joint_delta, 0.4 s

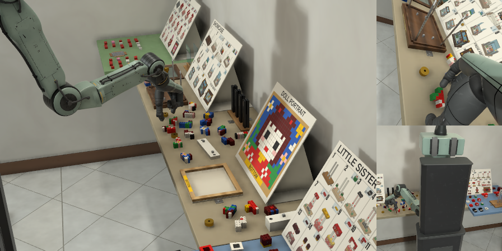R joints -27 12 90 15 -71 -27, 545 305 46, -3 -5 -100, 61 79 -6, 40, tips 20 15 143, 20 96 143, 8 52 90, -13 48 80. Torso joints 708. Base. Camera 364 -1698 940, 12 90 -43, 99 -15 -5

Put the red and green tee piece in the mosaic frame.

R555581374665452193491t502507486i501495490m500500500r500500500 B500500500
